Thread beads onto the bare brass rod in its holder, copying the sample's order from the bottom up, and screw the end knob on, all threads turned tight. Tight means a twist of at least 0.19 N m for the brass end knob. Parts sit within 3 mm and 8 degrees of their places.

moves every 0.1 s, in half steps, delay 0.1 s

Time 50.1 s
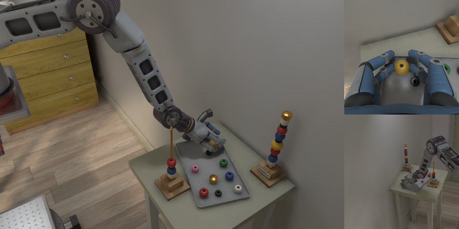C539 R541682439572566522529500404029t518478647i518522647m482524647r482475647e451558429

R491446482500506500500r500504499
R484428467500512500500m500496499
R478418455500516500500
R471416449500518500500r500505499
R470414445500520500500m500496499
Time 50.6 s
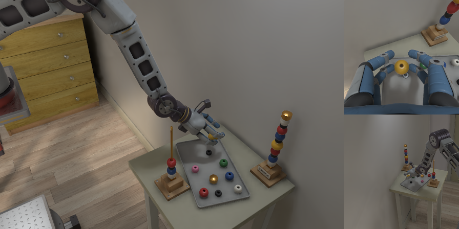C539 R537666431574565515520500402029t518477647i518522647m482524647r482475647e447544427

R469414443501522502500m500495499
R469416443499520503500r500506499
R470414445498520501500
R470414445500520500500m500495498r500506498
R468414446500520500500m500494498r500506498
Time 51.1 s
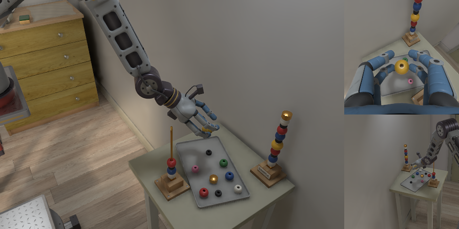C539 R529643416575566501502500400029t518477647i518522647m482524647r482476647e435524424

R465418443500520500500
R461422439500520500500r500507498
R456428435498522501500
R453434434498522501500m500493498
R449446440500520500500
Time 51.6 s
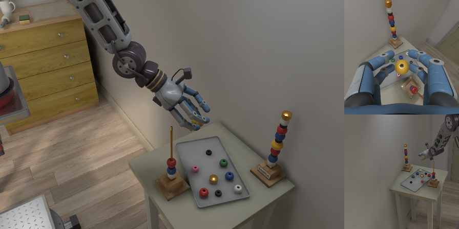C539 R518623400574566487483500401029t518477647i518522647m482524647r482476647e420507421

R446460449500518500500r500507498
R453478468500512500500
R467494486m500492498
R484502497r500508498
hold
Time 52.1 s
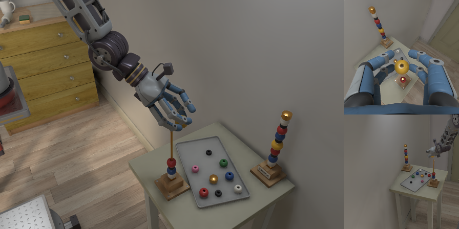C539 R507616391573565480473500404029t518477647i518522647m482524647r482476647e409498419

R500500500
Rm500491498
hold
R500500500500502500500
Rr500509498
Rm500491497r500509497
R498500501
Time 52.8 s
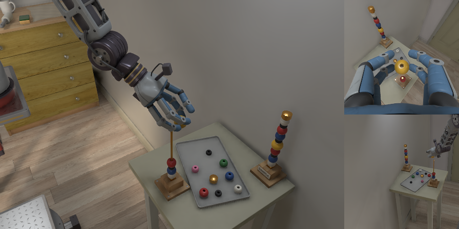C539 R507616391573565479472500404029t518477647i518522647m482524647r482476647e409498419

R488500502m500490497
R477500506
R473502508
R477504506r500510498
R486510503
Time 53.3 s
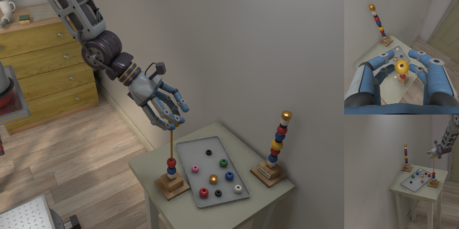C539 R502616392573565479472500404029t518477647i518522647m482524647r482477646e407497420

R494510500
R498514501m500489497
R498514501
R500524500
R500534500r500511497
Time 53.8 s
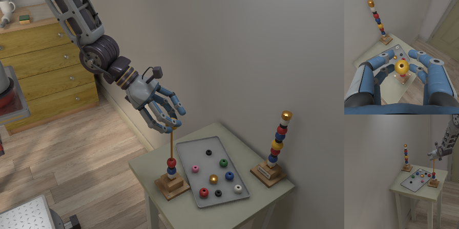C539 R501619392573565479472500404029t518477647i518522647m482523647r482476647e408498419

R500554500
R500572500
R500588500
R498594501m500488497
R498586501
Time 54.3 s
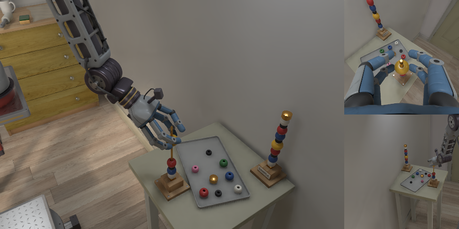C539 R501637392573566479472500404029t518477647i518522647m482523647r482476647e419507416

R500572500t500498500i500502500m500490497r500510497
R500548500t500495500i500505500m500494498r500506497
R500530500t500494500i500506500m500497498r500504497
R498514501m500497498r500503498
R500506500m500498498r500502499
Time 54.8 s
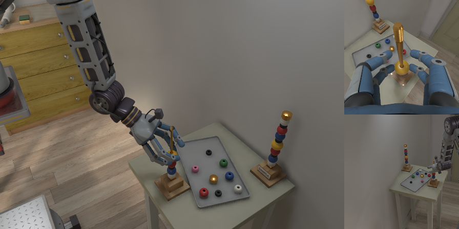C539 R501651392573565479472500404039t518472647i518527647m482524646r482476646e430520413

Rm500499499r500501499
Rm500500499r500500499
R500496500t500499500i500501500m500501500r500499500
R504482499500498500500t500498500i500502500m500503500r500496500
R512464498501496502500m500504500r500495501
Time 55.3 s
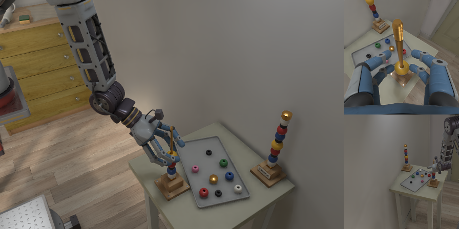C539 R501651392573565479472500404042t518471647i518529647m482525645r482475645e430520413

R528442494501490502500m500505501r500495501
R546424492501486502500
R562418495501484502500r500498501
R570424505501482502500t500502500i500498500m500499501r500501501
R571446521500484500500t500505500i500494500m500496501r500504501
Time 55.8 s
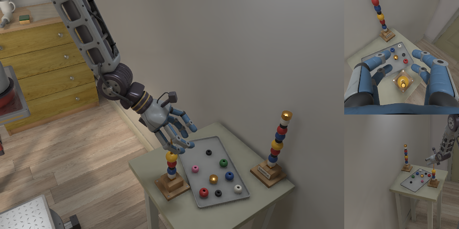C539 R512634391573567487483500401045t518469647i518530647m482530646r482469646e422511414

R568472537499488498500t500505500m500495500r500505500
R561510559500494494500t500502500i500499500m500498500r500502500
R551538573499498492500t500504499i500494498m500493498r500507498
R540562577499498490500t500502500i500498500m500498500r500502500
R528574573497498486500t500502499i500496499m500497499r500503499
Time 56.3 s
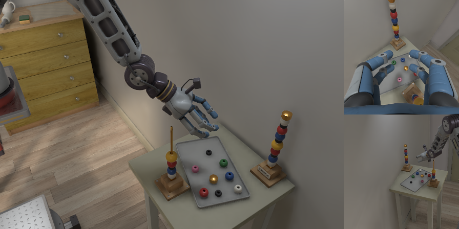C539 R528633405577564492490500400032t518476646i518524646m482524646r482476646e427514420

R520584567498498484500t500500501i500501501m500501501r500500501
R516588562498496484500
R514592557498496484500
R511594554500496483500i500501500
R508592546501494485500
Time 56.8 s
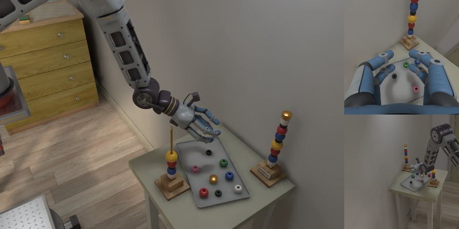C539 R533656421585553494493500400032t518476647i518524647m482525647r482476647e442534428

R505584537500494487500
R502562525499496492500
R500542513
R501520502499500498500
R500512500
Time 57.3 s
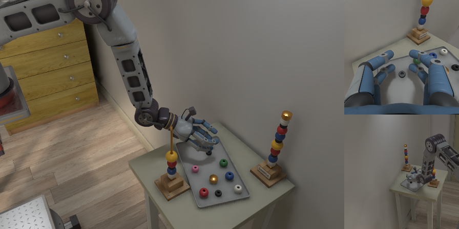C539 R534672428589546496496500400032t518476647i518524647m482525647r482476647e450553433

hold
R500500500
hold
R500500500
R500502500
R500514500
R500526500
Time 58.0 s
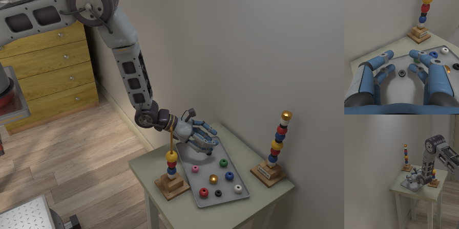C539 R534673428589546496496500400032t518476647i518524647m482525647r482476647e450555433

R500536500
R500538500
R498532501
R500524500t500503500i500498500m500497500r500503500
R500514500t500506500i500495500m500494500r500506500
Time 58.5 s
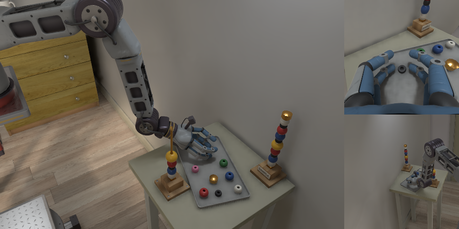C539 R534681429589546496496500400032t518476647i518524647m482524647r482476647e452562433

R500510500t500506500i500495500
Ri500495500m500495500r500504500
Rt500504498i500495498m500494498r500506498
Rt500501500i500498500m500497500r500503500
Rm500498500r500502499
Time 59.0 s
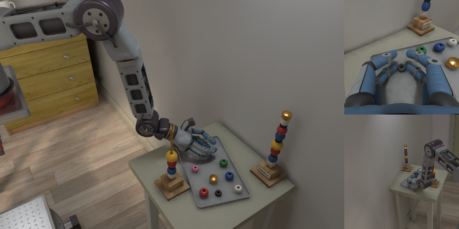C539 R534683429589546496496500400017t518484646i518517646m482517646r482482647e453564433

Ri500500501r500502500
Rr500503499
R500498500
R499488498
R499472496m500498499r500504499
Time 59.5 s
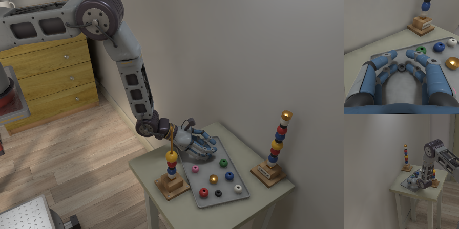C539 R534683429589546496496500400018t518483647i518517647m482518647r482482647e453564433

R493446487500502500500
R490426478500504500500
R486412467500508500500
R482408462501508502500m500497499
R480404461501508502500
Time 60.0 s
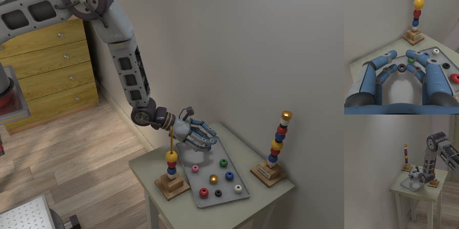C539 R532666423589546493492500400018t518483647i518517647m482518647r482483647e449550431

R481404460501508502500
R484404461501510502500r500504499
R484402461501508502500m500496499
R482402462499508503500
R479404459499508503500
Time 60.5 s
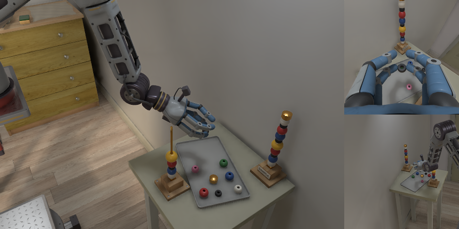C539 R527641413587547487485500401018t518483647i518517647m482518647r482483647e437527426

R474410458500510500500
R467416450500510500500
R455430444499510498500
R442444438499510498500m500496499
R435466443499508496500
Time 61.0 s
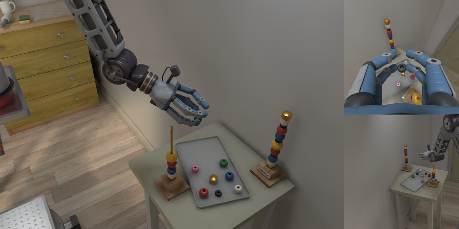C539 R517619400586547479477500403018t518483647i518517647m482518647r482483647e422508423

R435484453499506496500m500495499
R448498474499504498500
R465502491
R483504500500502500500m500495498r500505498
hold
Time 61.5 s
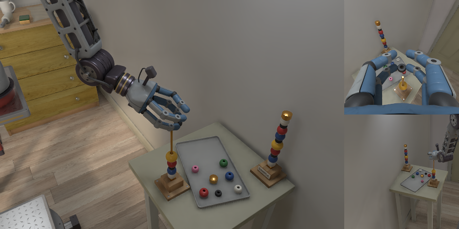C539 R504616392586546476473500404018t518483647i518517647m482517647r482483647e414502418

R500502500
hold
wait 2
R492500501
R484502503
R482502504
